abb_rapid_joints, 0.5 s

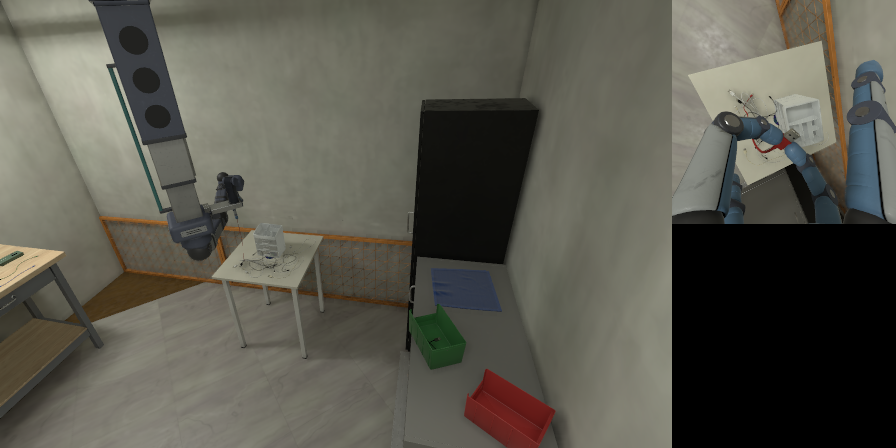R joints -65 80 50 -1 -110 77, 279 589 1164, 15 31 -94, 97 -21 9, 10, tips 0 -13 131, 101 0 140, 0 13 131, -101 0 140. Torso joints 352. Base. Camera -4 -1476 2142, 38 78 -50, 88 -46 -6
MoveAbsJ [-64.6,79.9,50.4,-1.2,-110.2,77.2], vmax, fine, tool0;
g_MoveTo 9.5;
Set_thumb [0.0,-12.8,131.5];
Set_index [101.4,0.0,139.8];
Set_middle [0.1,12.7,131.5];
Set_ring [-101.4,0.1,139.8];
Set_torso [352.1];
Set_base [0.0,0.0,0.0];

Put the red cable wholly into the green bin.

MoveAbsJ [-64.7,79.4,50.8,-1.2,-110.1,77.1], vmax, fine, tool0;
g_MoveTo 0.0;
Set_thumb [0.0,-6.3,127.1];
Set_index [101.2,0.1,140.0];
Set_middle [0.0,2.5,124.7];
Set_ring [-101.3,0.0,139.9];
Set_torso [359.5];
Set_base [0.1,0.0,0.0];
